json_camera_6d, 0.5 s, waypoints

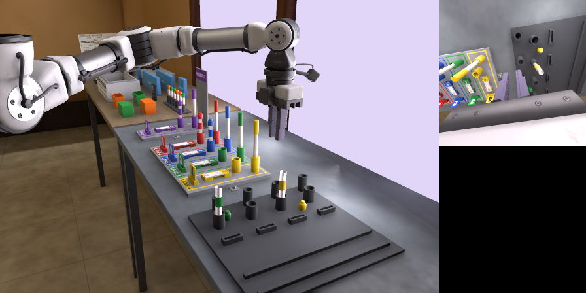R 135 -31 834, 1 93 36, 51 31 -80, 15. Base. Camera 1239, -1 -93 -36
{"arm": {"position": [0.135, -0.031, 0.834], "rotation": [0.862, -0.190, 0.469, 0.506, 0.310, -0.805], "gripper": 0.015}, "base": [0.000, 0.000, 0.000]}

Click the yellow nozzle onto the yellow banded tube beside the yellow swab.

{"arm": {"position": [0.187, 0.072, 0.785], "rotation": [0.893, -0.171, 0.416, 0.450, 0.324, -0.832], "gripper": 0.015}, "base": [0.000, 0.000, 0.000]}
